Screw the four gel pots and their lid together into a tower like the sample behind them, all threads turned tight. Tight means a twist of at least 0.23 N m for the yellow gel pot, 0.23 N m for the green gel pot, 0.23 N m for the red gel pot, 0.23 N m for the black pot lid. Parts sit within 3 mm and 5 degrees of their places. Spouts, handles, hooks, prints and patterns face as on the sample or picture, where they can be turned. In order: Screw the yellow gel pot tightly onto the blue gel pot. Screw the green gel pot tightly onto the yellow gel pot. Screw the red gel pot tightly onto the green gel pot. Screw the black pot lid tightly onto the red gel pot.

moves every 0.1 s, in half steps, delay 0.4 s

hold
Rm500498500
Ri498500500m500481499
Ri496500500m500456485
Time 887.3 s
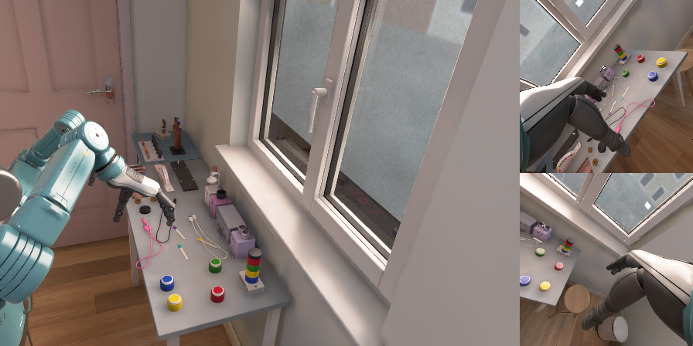C529 R450642438500600500599500512096t515488623i521606624m504606625e419613364 L399678529500600500401500488096t515512623i521394624m504394625e325679544

Ri495500500m501444462
Rm502457456
Ri498500500m502480467
hold
Rm501498493
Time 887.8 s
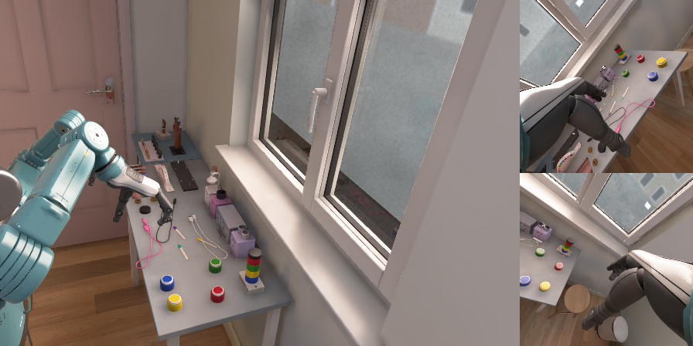C529 R450642438500600500599500512087t515488623i519605624m504574619e419613364 L399678529500600500401500488096t515512623i521394624m504394625e325679544

Rm500500495
hold
Li501500500
Li502500500m501500500
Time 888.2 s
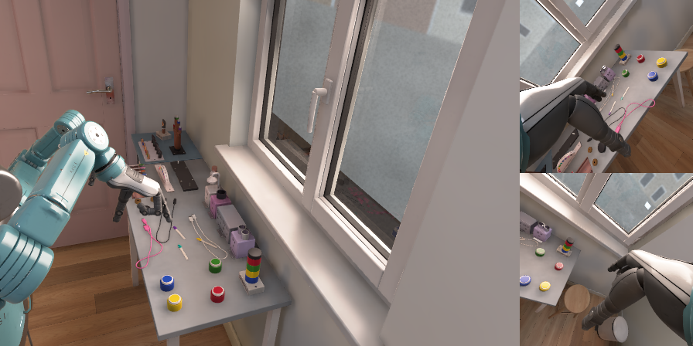C529 R450642438500600500599500512071t515488623i516605624m506543578e419613364 L399678529500600500401500488096t515512623i521394624m504394625e325679544

Lm502500500
Li502500500
hold
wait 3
B504503502
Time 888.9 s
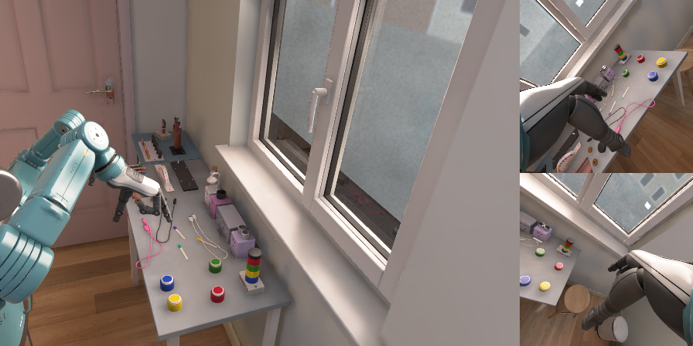C529 R450642438500600500599500512072t515488623i516605624m506544574e419613364 L399678529500600500401500488096t515512623i524395624m506394625e325679544

B513509507
B525518513
B536527519
B543532522
B545533523
B543532522
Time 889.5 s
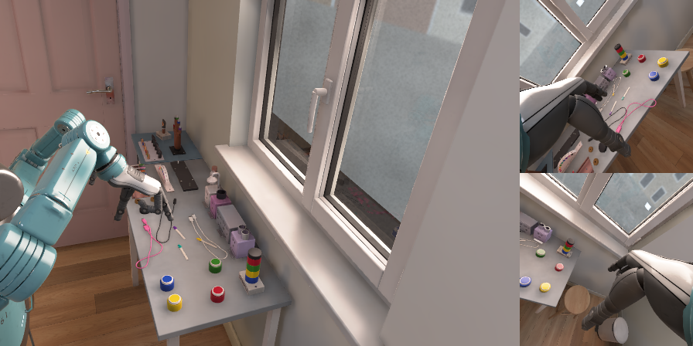C529 R451642440500600500599500513072t515488623i516605624m506544574e422613367 L399677531500600500401500487096t515512623i524395624m506394625e326679546

B537527519
B527520515
B514511508
hold
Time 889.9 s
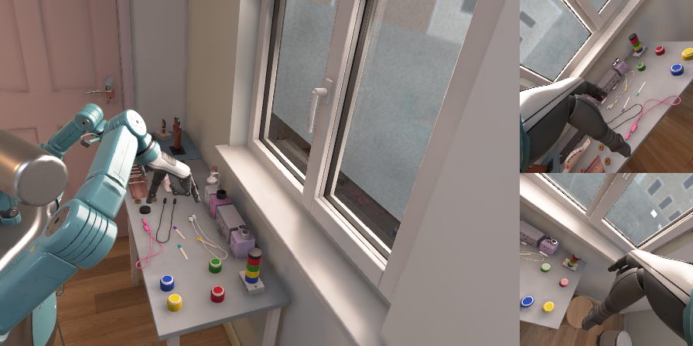C529 R463642460500600500598500518072t515488623i516605624m506544574e440613387 L407678547500600500402500482096t515512623i524395624m506394625e333679560

hold
hold
hold
hold
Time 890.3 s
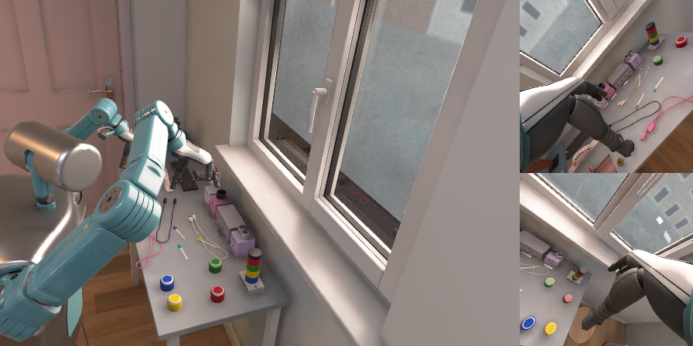C529 R474642481500600500597500523072t515488623i516605624m506544574e452613403 L413678565500600499403500476096t515512623i524395624m506394625e338679571

hold
hold
R500496500 L500496500
R498486499e509502505 L498488499e509498505
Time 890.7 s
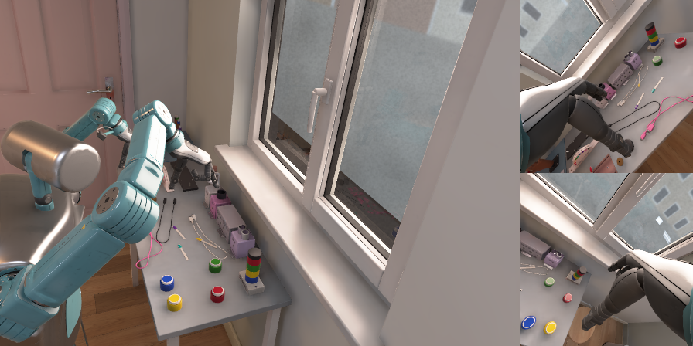C529 R473642479500600500597500523072t515488623i516605624m506544574e452613403 L412678564500600500403500476096t515512623i524395624m506394625e338679571

R496474500e511500508 L498474499e513490505
R496462500501500498500e509490509 L498462499501500498500e509474505
R498452499e502482510 L497452501e511464506
R498442499e495476513 L498442499e513456509
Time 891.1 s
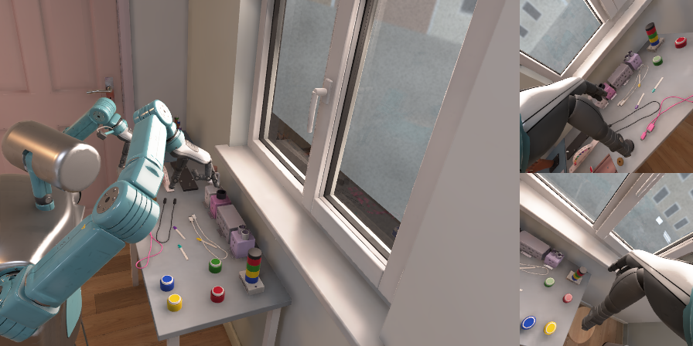C529 R473641479500600500597500523072t515488623i516605624m506544574e452613403 L412677564500600500403500476096t515512623i524395624m506394625e338679571

R500452500e494476511 L500452500e508458506
R500462500e496476507 L500462500e502464501
R500460500e494472506 L500460500e500460500
R500456500e494470508 L500456500e499456502
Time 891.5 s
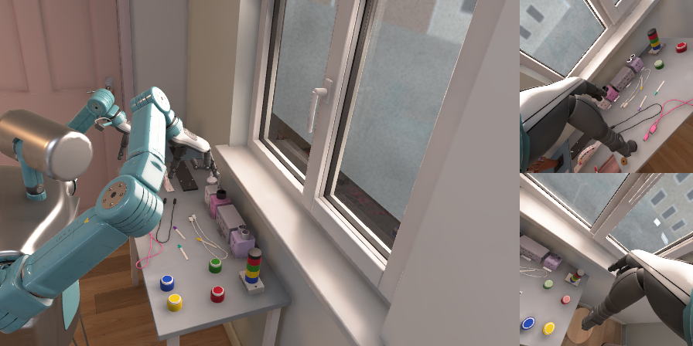C529 R472632479501600500597499523072t515488623i516605624m506544574e453611405 L412668564501600500403501476096t515512623i524395624m506394625e340674572

R500458500e494470508 L500456500e499456502
R502460501e494470506 L500458500e500458500
R502456501e492468507 L500456500e500456500
R500460500e494470506 L500460500e498458499
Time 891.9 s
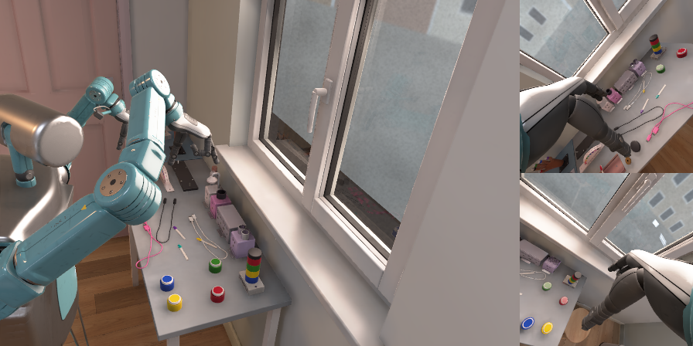C529 R472623479501600500597499523072t515488623i516605624m506544574e452605406 L412659564501600500403501476096t515512623i524395624m506394625e342665573

R500458500e494472508 L502458501e500456500
R502458501e494472508 L502458501e502458501
R502462501e495474509 L502458501e502458501
R502462501e497476510 L502460501e502460501
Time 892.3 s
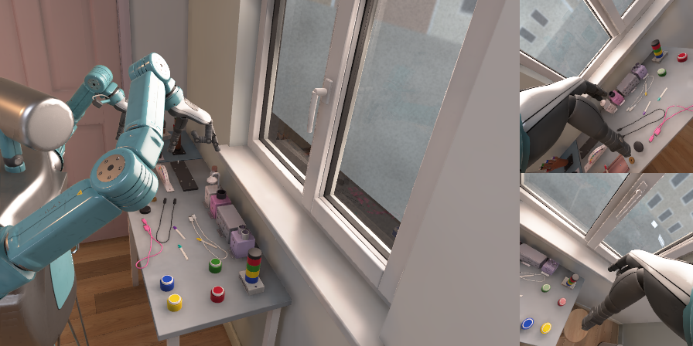C529 R473613479501600500597499523072t515488623i516605624m506544574e450599408 L412650564501600500403501476096t515512623i524395624m506394625e342656573

R503468499e500480509 L501466498e501466498
R504478500499500502500e502490508 L500478500e502478496
Re503504511 L502492501499500502500e505494498
R502500501
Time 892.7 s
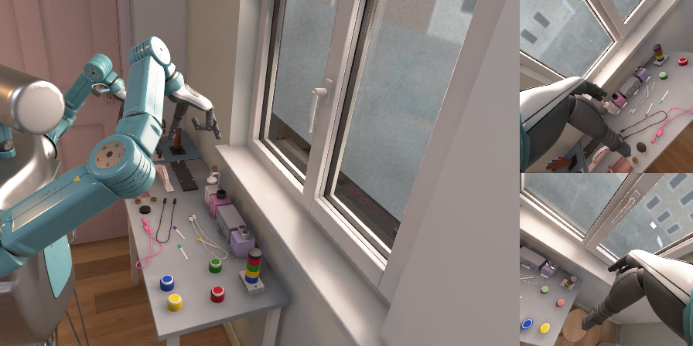C529 R473605479501600500597499523072t515488623i516605624m506544574e449593409 L412641564501600500403501476096t515512623i524395624m506394625e342647573

hold
hold
hold
R498518499503500499500t500502501i499498501e509506487 L506514489501506498500t500498501i500505501m500502500
